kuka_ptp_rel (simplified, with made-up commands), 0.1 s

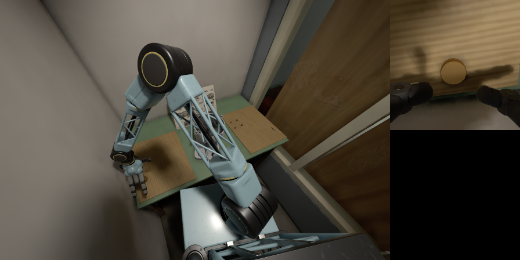R joints -30 45 33 116 -39 33 -96, 360 483 875, -7 -1 -100, -99 -10 7, 52, tips 0 -39 161, 30 125 157, 0 36 163, -30 122 159. Torso joints 555. Base. Camera 15 192 1700, 61 -10 -78, -16 -99 0

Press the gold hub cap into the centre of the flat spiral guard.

PTP_REL {A1 -0.71, A2 0.89, A3 -0.79, A4 -0.25, A5 -0.65, A6 -0.75, A7 0.58}
GRIP(52.1)
